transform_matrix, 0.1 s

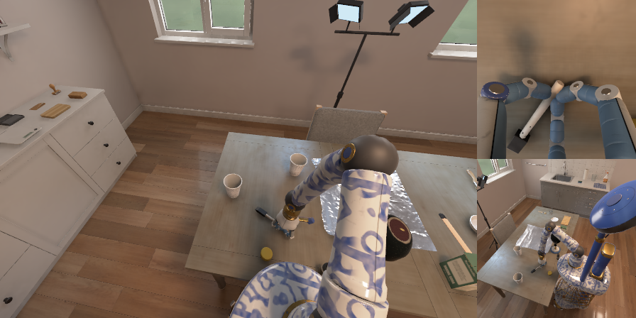R 410 83 2, 0 0 -100, -93 36 0, 3, tips 0 -16 132, 6 5 131, -5 4 132. Base. Head 17 47. Camera 16 174 843, 65 20 -73, 29 -96 0
matrix: -0.362 -0.932 -0.001 0.410 -0.932 0.362 -0.002 0.083 0.002 0.000 -1.000 0.002; gripper: 0.003; thumb: 0.000 -0.016 0.132; index: 0.006 0.005 0.131; middle: -0.005 0.004 0.132
base: 0.000 0.000 0.000
head: 0.296 0.821

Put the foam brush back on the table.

matrix: -0.362 -0.932 0.000 0.410 -0.932 0.362 -0.001 0.083 0.001 0.000 -1.000 -0.004; thumb: 0.000 0.000 0.122; index: -0.012 -0.007 0.113; middle: 0.014 -0.007 0.113
